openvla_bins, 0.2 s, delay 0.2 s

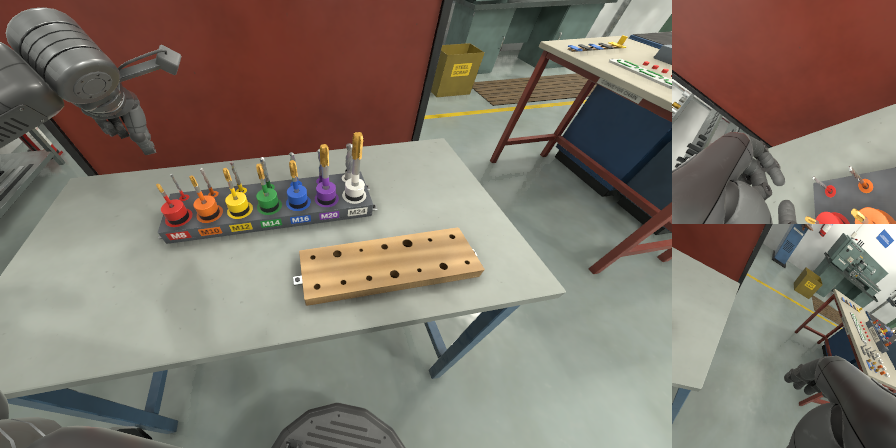R 558 8 217, 1 66 75, 18 -74 65, 96, tips 15 -12 123, 21 106 124, 4 106 125, -13 107 122, -28 104 102. L -354 -148 523, -5 60 80, 53 69 -49, 7, tips 17 -31 106, 18 -63 108, 7 -43 74, -10 -41 65, -22 -40 58. Base. Head 11 46. Camera 528, -1 -66 -75

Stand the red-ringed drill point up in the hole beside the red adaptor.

128 128 128 128 128 128 255 128 128 128 128 128 128 128 128 128 128 128 128 128 128 128 130 127 122 128 128 128 18 128 128 128 128 128 128 128 128 128 128 129 128 128 128 128 128 128 128 128 128
